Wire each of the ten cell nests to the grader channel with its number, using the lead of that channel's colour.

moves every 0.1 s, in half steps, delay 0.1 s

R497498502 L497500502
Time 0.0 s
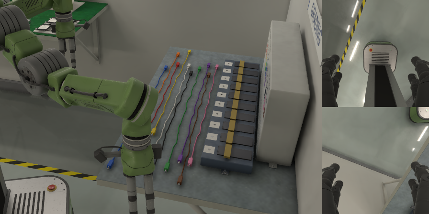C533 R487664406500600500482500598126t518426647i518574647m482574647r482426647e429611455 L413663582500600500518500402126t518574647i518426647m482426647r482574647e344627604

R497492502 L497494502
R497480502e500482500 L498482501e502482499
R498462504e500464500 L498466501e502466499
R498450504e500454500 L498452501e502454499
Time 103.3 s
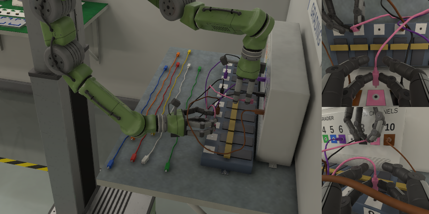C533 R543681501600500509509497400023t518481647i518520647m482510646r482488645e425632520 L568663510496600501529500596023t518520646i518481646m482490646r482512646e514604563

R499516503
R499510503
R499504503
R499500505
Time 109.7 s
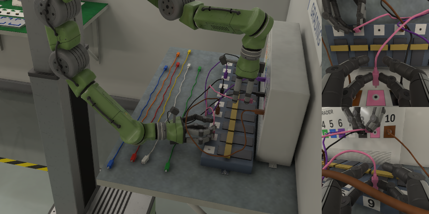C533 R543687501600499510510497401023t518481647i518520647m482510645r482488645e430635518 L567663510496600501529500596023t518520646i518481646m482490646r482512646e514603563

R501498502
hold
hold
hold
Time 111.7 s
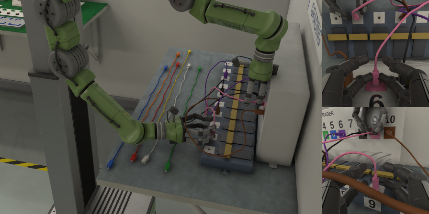C533 R542687501599499510510498401028t518478647i518522647m482522647r482477647e430635518 L576663508496600501529500596023t518520646i518481646m482490646r482512646e523594558

L511500499
L504500500
L497498502
L497498502
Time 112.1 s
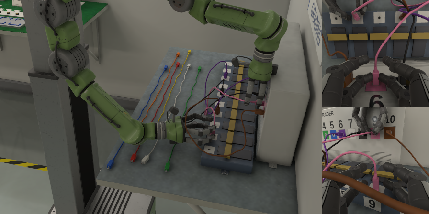C533 R543687501600499510510498401028t518478647i518522647m482522647r482477647e430635518 L576663508496600501529500596023t518520646i518481646m482490646r482512646e522595559

hold
L497498502
hold
hold
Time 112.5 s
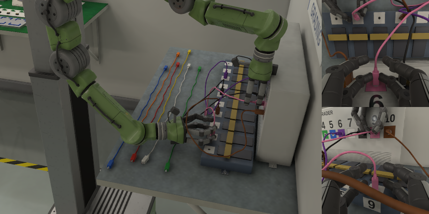C533 R543687501600499510510498401028t518478647i518522647m482522647r482477647e430635518 L576663508496600501529500596023t518520646i518481646m482490646r482512646e521596559

hold
R489498501 Lm500545465r500455466
R477498499 Lm500520490r500480491
R460498495496502500500 Lm500500501r500500501
R450498489490502499500 Lt500502500i500498500m500499500r500501500
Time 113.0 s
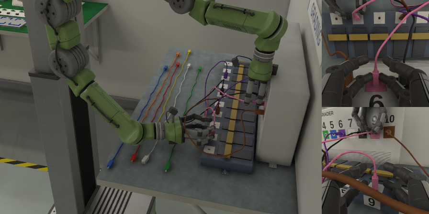C533 R541687501600499510510498401028t518478647i518522647m482522647r482477647e428635519 L576663508496600501529500596023t518520646i518481646m482490646r482513646e521596559

R448496481482500501500 L496494505t500503500i500497500m500499499
R454496476477498504500 L494488506t500503500i500497500m500499499r500500499
R463496471475496505500 L487478510505496504500t500503500i500497500m500498499r500501499
R471498468474494508500 L479472516509492508500t500501500i500499500r500502499
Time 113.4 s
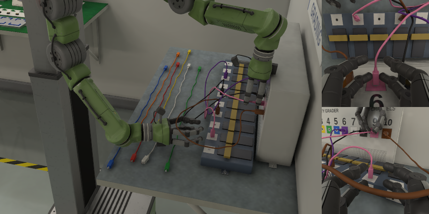C533 R531687497600502510510486401028t518478647i518522647m482522647r482477647e426633527 L575662508496600501529500596028t518523646i518479646m482487647r482515647e521596559

R475498468475492509500 L465476536512482509500t500498500i500501500m500497500r500503500
R478496469476492511500 L452484553512470509500t500498500i500501500m500492500r500506500e478526526
R478496473477492513500e514496504 L440494569509462504500e455550551
R479496475480490514500 L434500579502456496500m500494500
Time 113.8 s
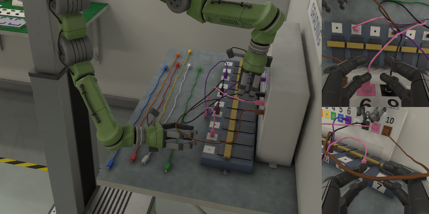C533 R525687490599510514516470406028t518478647i518522647m482522647r482477647e432632532 L569657515489599507516494599028t518522646i518478646m482484646r482518646e518597562

R481496474480490514500 L428506587501452493500
R481494474479490516500 L423506592500448491500
R481496474480490518500 L423508587497446490500
R481496474480488518500 L424512580494446490500
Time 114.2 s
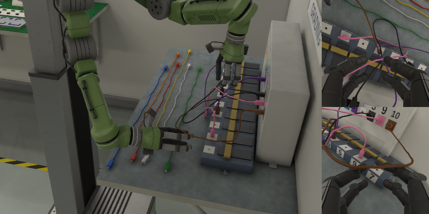C533 R521687484596523518527458413028t518478647i518522647m482522647r482477647e435631532 L554658532493600504482494598028t518522646i518478646m482478646r482521646e501609579

R482496476482488517500 L423512571494446490500
R480496477483488519500 L425514563493448492500e412528575
R480496477483488519500 L427516558494450494500
R480496477483488519500 L426516556496450498500
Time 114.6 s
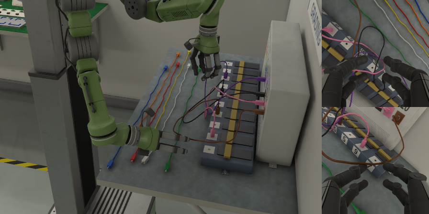C533 R517687479590538522540451423028t518478647i518522647m482522647r482477647e438631531 L538660547501600497445503584028t518522646i518478646m482478646r482521646e480616597

R481496479481488520500 L426514556497452499500
R481496479482488522500 L428516555499452503500e433500561
R483494478484488521500e503492485 L429516554502454503500e442500556
R483496478486488520500e504492484 L431516553506454506500e447496553
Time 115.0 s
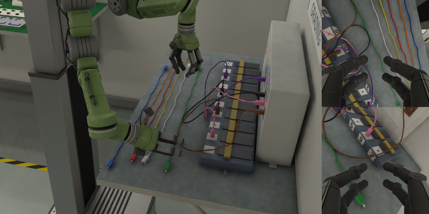C533 R512686474581554524554448434028t518478647i518522647m482522647r482477647e439630529 L522664558504600496419505559028t518522646i518478646m482478646r482521646e464617611

R484496479486490520500e504494486 L437514547506460506500e457498545
R486498483488492519500e501496490 L447512540506468506500e466504538
R489496488492494514500 L463508528505476504500e478504526
R493498492493494508500 L478506517503486501500e487502517
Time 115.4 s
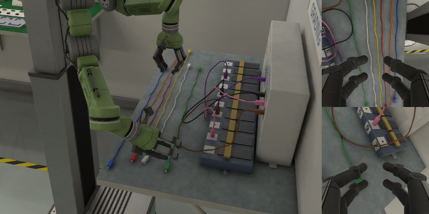C533 R509686469571567523566450443028t518478647i518522647m482522647r482477647e439629526 L509666568501600500405501532028t518522646i518478646m482478646r482522646e454617621

L489502509501494502500e493502508
R499498498
hold
L500500500500500500500
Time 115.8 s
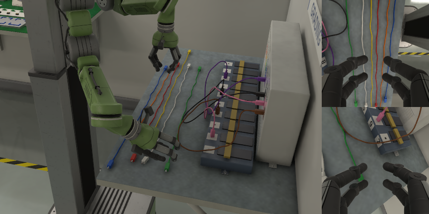C533 R508686468567570523569451447028t518478647i518522647m482522647r482477647e439629525 L506667571500600501403500526028t518522646i518478646m482478646r482522646e452617624

hold
hold
R492498493497500502500
R482496480492502507500
R465492458485502513500e502496499 L498500501e500510500
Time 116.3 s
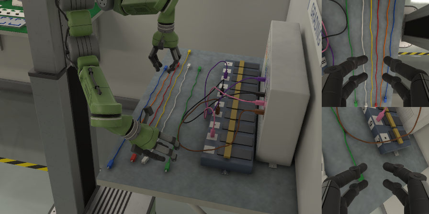C533 R507686467567571523569451447028t518478647i518522647m482522647r482477647e440629525 L506667571500600501403500526028t518522646i518478646m482478646r482522646e452617623

R448490437476502518500e508492491 Le500512500
R436488424473500525500e511494482
R428486414473500529500e512498472 L500502500
R428490414475496533500e510502462 L497502499
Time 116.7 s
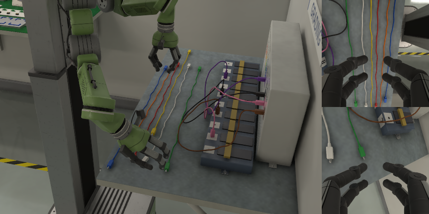C533 R497684455558581510575452454028t518478647i518522647m482522647r482477647e441628523 L506667571500600501403500526028t518522646i518478646m482478646r482522646e452619623

R432498417479494535500e511504455
R435506422482492538500 L498500501
R441512428488490539500 L498502501500498500500
R444514430492488539500
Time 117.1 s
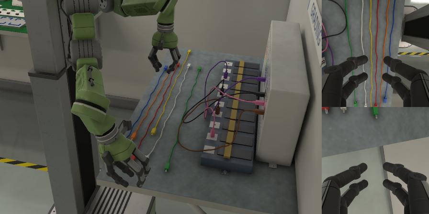C533 R482684437537593498586465464028t518478647i518522647m482522647r482477647e444629513 L505667571500600501403500526028t518522646i518478646m482478646r482522646e452619624

R446516429497488539500
R451514438500490537500
R459512448503492530500
R471508466503494521500
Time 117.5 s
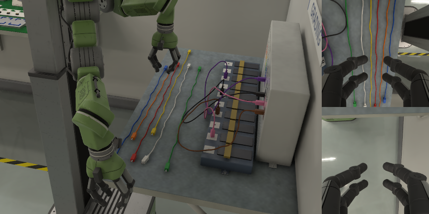C533 R470687422511599498595489472028t518478647i518522647m482522647r482477647e447628499 L505668571500600501403500525028t518522646i518478646m482478646r482522646e452619624

R485504481501498513500
R493502495499500507500
R497498499
hold
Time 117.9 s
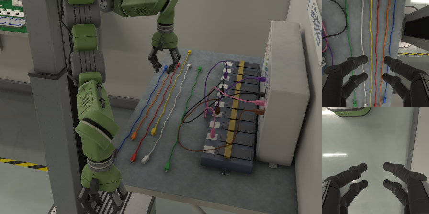C533 R465689416500600500597500474028t518478647i518522647m482522647r482477647e449628492 L505668570500600501403500525028t518522646i518478646m482478646r482522646e452619624

hold
hold
B500504500
B500512500
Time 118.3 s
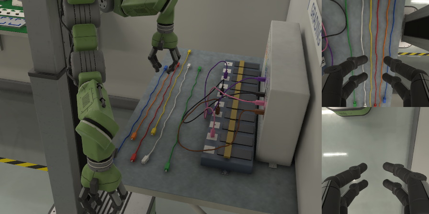C533 R465689416500600499597500474028t518478647i518522647m482522647r482477647e449628492 L505668571500600501403500525028t518522646i518478646m482478646r482522646e452619624

B499524500
B499535500
B499545501
B499553501
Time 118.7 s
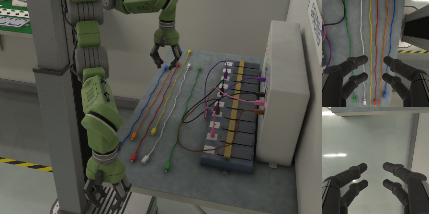C533 R468689427500600500597500474028t518478647i518522647m482522647r482477647e451628501 L507668581500600501403500525028t518522646i518478646m482478646r482522646e453619633

B499559501
B499562500
B499562501
B498562501
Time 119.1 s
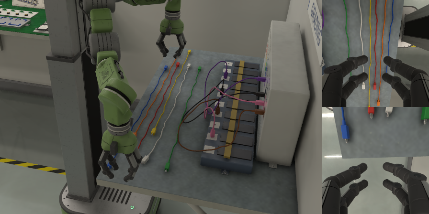C533 R474689453499600499597500475028t518478647i518522647m482522647r482477647e456628525 L513668607500600501403500524028t518522646i518478646m482478646r482522646e459619657

B498559501
B499555500
L498498501 B499547500
B499539500
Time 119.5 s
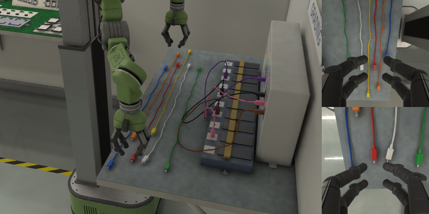C533 R479689477500600499597500475028t518478647i518522647m482522647r482477647e462628550 L519668632500600501403500524028t518522646i518478646m482478646r482522646e465619682

B499529501
B500517501
B500506500
hold
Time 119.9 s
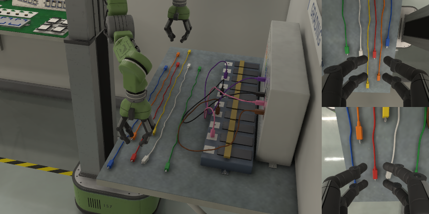C533 R482688489499600499597500475028t518478647i518522647m482522647r482477647e465628563 L521668643500600500403500524028t518522646i518478646m482478646r482522646e467619694

hold
hold
hold
hold
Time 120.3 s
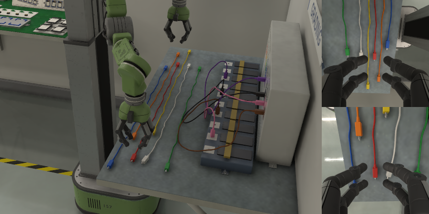C533 R482689486500600499597500475028t518478647i518522647m482522647r482477647e465628563 L521667641500600501403500524028t518522646i518478646m482478646r482522646e467619694

L501510506
R499500503 L501520502
R498502501 L500534500
R498502504 L499548503
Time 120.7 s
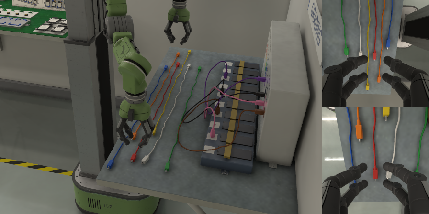C533 R482689488500600499597500475028t518478647i518522647m482522647r482477647e465628563 L521670642500600501403500524028t518522646i518478646m482478646r482522646e467620695

R498502504 L502562503
R499502505 L501568506499502498500
L501560506
L500548504
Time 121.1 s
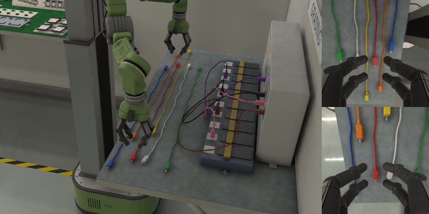C533 R482690488500600499597500475028t518478647i518522647m482522647r482477647e465628564 L521684642500600501403500525028t518522646i518478646m482478646r482522646e466624695

L501530502
L498516501
L498506501
hold
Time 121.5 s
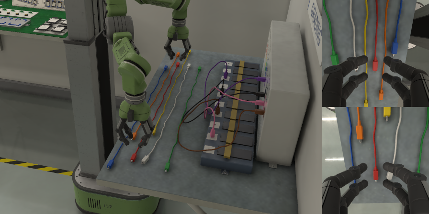C533 R482690488500600499597500475028t518478647i518522647m482522647r482477647e465628564 L522690642500600501403500525028t518522646i518478646m482478646r482522646e466626695

hold
R498512501 L500514500t500498500i500502500m500502500r500498500
R500528500 L499528498t500496499i500506499m500505499r500495499
R499538498 L498536497t500483493i500525489m500524490r500476490
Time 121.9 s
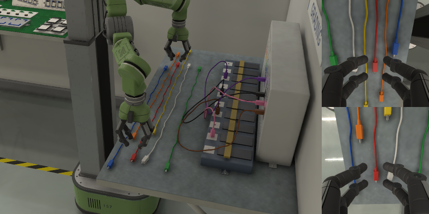C533 R481692488499600499597500475028t518478647i518522647m482522647r482477647e465628564 L522692642500600501403500525025t518521646i518479646m482479646r482521646e466626695

R501538497 L498536497t500499500i500501500m500501500r500499500
R500534500 L499534498t500490497i500514495m500514495r500486495
R500526500 L500528500t500508504i500488505m500489505r500511505
R498518501 L500520500
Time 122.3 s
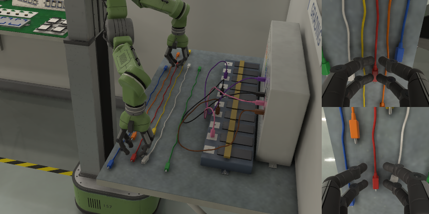C533 R482700488499600500597500475028t518478647i518522647m482522647r482477647e465630563 L521699642500600501403500525001t518510643i518493642m482492642r482507642e467628695

R499512503 L497516502m500486506r500514506
L498516504499500503500r500516507
Lm500498500r500519508
Rm500502501 Lr500521509
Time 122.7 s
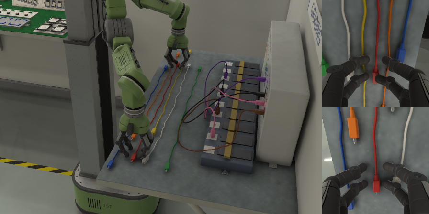C533 R481701488500600499597500475028t518478647i518522647m482521646r482477647e465630563 L522700641501600501403500525021t518519647i518482646m482480647r482508640e467628694

Lr500523510
Rm500503501r500501500 Lr500525510
Rt501500500 L495508503r500528510
L493498504r500530510
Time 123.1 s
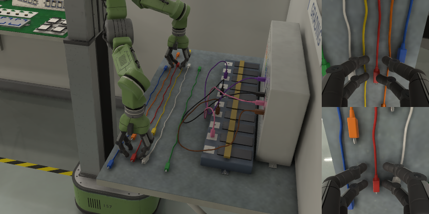C533 R481701488500600499597500475028t518478647i518522647m482520646r482477647e465630563 L522700641501600501403500525022t518519647i518481646m482481646r482509642e468628694

Ri500501500m500504501r500501499 L494478506r500531509
Rr500502499 L501458502r500506501
L502458499r500487497
Rm500505501r500500501 L500472500r500483496
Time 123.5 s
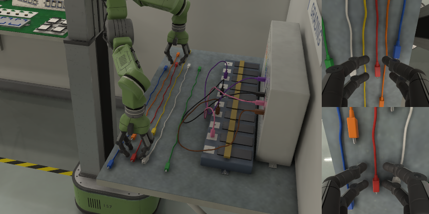C533 R481701487500600499597500475028t519478647i518522646m482520646r482479646e465630563 L521694642500600501403500525022t518519647i518481646m482481646r482534651e467627695

L500486500r500488497
Rt499500499r500499500
Rm500506501
hold
Rt500500501
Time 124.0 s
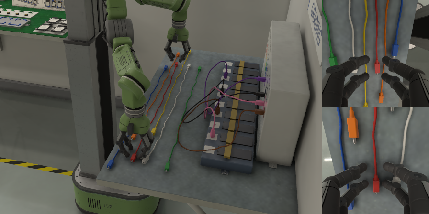C533 R481701487500600499597500475028t518478646i518522646m482521646r482478646e465630563 L521691642500600501403500525022t518519647i518481646m482481646r482520647e467626695

hold
Rm500506501 L502500499
Rm500506501 L501500497
Rm500504501
Rm500503501
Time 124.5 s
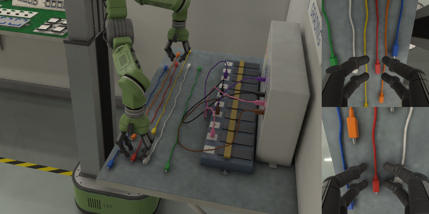C533 R481701487500600499597500475028t518478647i518522646m482524647r482478646e465630563 L521691641500600501403500525022t518519647i518481646m482481646r482520647e467626695

hold
hold
Rm500502501 L498512501500496500500t500503499i500497500m500497500r500502499
Rt500500499 L497524502500494500500
L495530503500492500500t500502500r500502500
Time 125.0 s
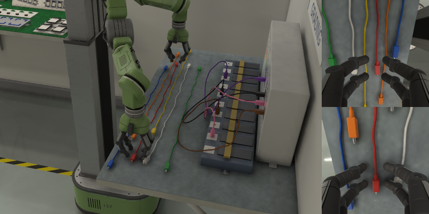C533 R481701487500600499597500475029t518478647i518522646m482523647r482478646e465630563 L521693641500600501403500523025t518521646i518480646m482479646r482520646e467626695

Rm500501500 L495532503499492498500
L497530502499494498500
L498526501
L498518501
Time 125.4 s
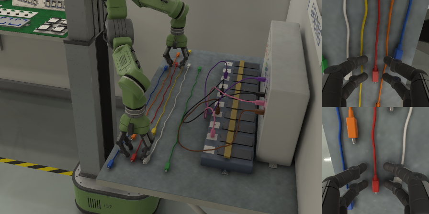C533 R482701487500600499597500475028t518478646i518522646m482523647r482478646e465630563 L520699642500600500402500519028t518522647i518478646m482478646r482522647e467627696

Rt500500501 L499512503
Ri500500501m500501501
hold
L500508500
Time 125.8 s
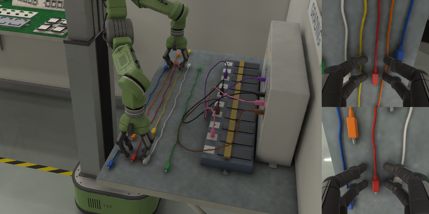C533 R482701487500600499597500475028t518478647i518522647m482523647r482478646e465630563 L520701642500600500402500519027t518522646i518478646m482478646r482521647e466627695

Lt501501501r500501500
Rt500503500i500497500m500497500r500502500 Lt501498501i500502500m500502500r500497500
Rt500506500i500494500m500494500r500504501 Lt501496500i500505500m500504500r500495500
Lt500501500m500504500
Rt500506500i500494500m500493499r500505500 Li500505500m500504500r500495500
Rt500506499i500493499m500493499r500506499 Li500505500m500504500r500494500
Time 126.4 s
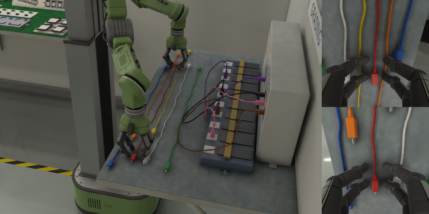C533 R482701487500600499597499475022t518483647i518521647m482518647r482481647e465630563 L520701642500600500402500519022t518520646i518482647m482481646r482520647e467628695

Rt500506500i500493499m500494500r500506500 Li500505500m500504500r500499500
Rt500505500i500492499m500495500r500506500 Lt500502501i500505500m500505500
Rt500504500m500498500r500501500 Li500505500m500505500
Rt500505500i500494499m500500499 L501506502i500505500m500505500
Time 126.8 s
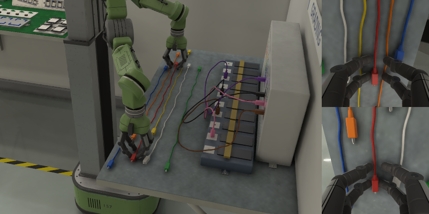C533 R482701487500600499597499475011t518490647i518517647m482513647r482486647e465630563 L520701642500600501402500519018t518521646i518488647m482486646r482521647e467628695

Rt500505500i500494500 Li500505500m500505500r500499500
Rt500505500i500495500 Li500505500m500505500
Rt500506500i500495500 Li500505500m500505500
Ri500494499 Li500505500m500505500
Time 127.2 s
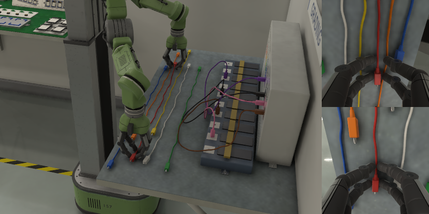C533 R481701487500600499597500475000t518494647i518511647m482514647r482486647e465630563 L520701642500600500402500519012t518521646i518493647m482491647r482521647e467628695

Ri500493499 Li500505500m500505500
Ri500492499 Lt500494498i500511494m500511494r500488496
Ri500491498 Lt500477490i500531477m500532477r500465482
Ri500495498r500502500 Lt500463479i500542458m500546457r500449463
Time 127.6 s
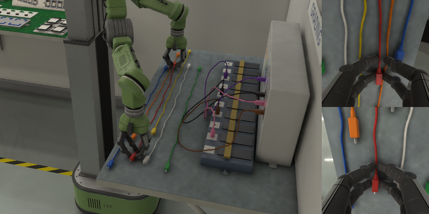C533 R481701487500600499597500475000t518495649i518510648m482514647r482486647e465630562 L520701642500600500402500519005t518521646i518501646m482495647r482521647e467628695

Rt500521488i500473484m500477489r500524488 Lt500461476i500539458m500548452r500446458
Rt500535475i500455464m500458471r500543470 Lm500547453
Rt500543463i500446446m500449455r500551454
Lm500547454
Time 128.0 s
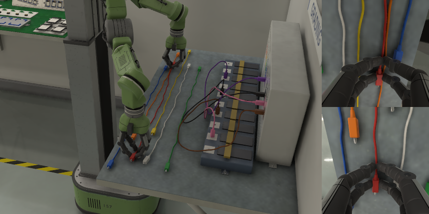C533 R481701487500600499597500475000t518496648i518509648m482512646r482489646e465630562 L520701642500600500402500519000t518518644i518506642m482497645r482519645e466628696

R501500502t501540466i500448449r500549456 L504500500
R501498502i500449450 L504498500
R501496502 L504498500
Rt501541465
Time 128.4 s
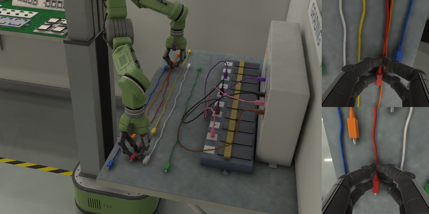C533 R481701488500600499597500475000t518497647i518507646m482511645r482490645e465630563 L520701642500600500402500519000t518516644i518507642m482498645r482519646e466628696

hold
hold
hold
hold
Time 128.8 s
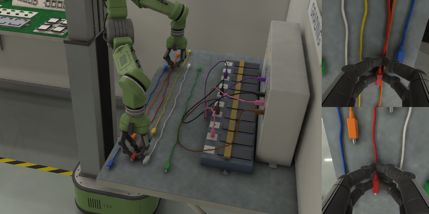C533 R482701488500600499597500475000t518497647i518507646m482511645r482490645e465630563 L520701642500600500402500519000t518516644i518507642m482497645r482519646e467627696

L499500503
hold
hold
Rt501540466
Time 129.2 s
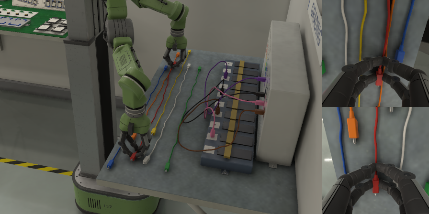C533 R482701488500600499597500475000t518498647i518507646m482511645r482490645e465630563 L520701642500600500402500519000t518516644i518507642m482497645r482519646e466627696

Rt501515488i500473482
Rt501483500i500512500
Ri500513500
Ri500514502
hold
